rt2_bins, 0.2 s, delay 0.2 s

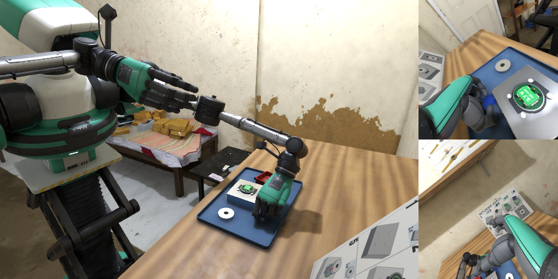R 449 116 399, 43 83 -35, 88 -48 -6, 96, tips 15 -12 123, 21 106 124, 4 106 125, -13 107 122, -28 104 102. L 561 292 0, -14 0 -99, -4 100 1, 12, tips 17 -28 106, 18 -65 107, 6 -44 68, -10 -40 60, -22 -40 55. Base. Camera 851 -250 502, -62 68 -39, 75 66 -3

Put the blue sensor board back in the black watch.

0 128 128 128 128 128 128 0 128 128 128 128 128 128 128 128 128 128 128 128 128 128 128 130 129 132 128 128 128 233 128 128 128 128 128 128 128 128 128 128 128 128 128 128 128 128 128 128
